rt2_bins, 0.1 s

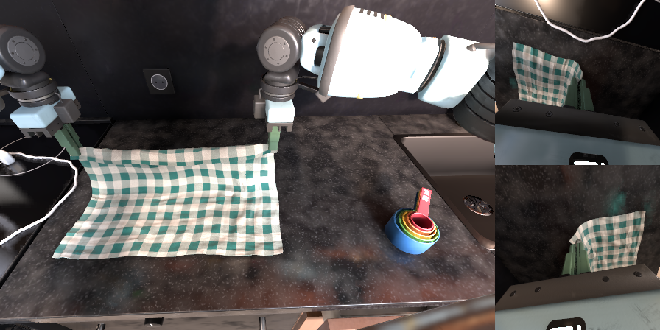R 549 -157 1054, 1 0 -100, -99 17 -1, 2. L 625 278 1052, 0 0 -100, 98 -18 0, 2. Base. Head -12 44. Camera 162 -17 1379, 70 -15 -69, -21 -98 0

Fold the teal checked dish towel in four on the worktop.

0 125 129 128 128 128 128 248 125 129 128 128 128 128 248 128 128 128 128 128
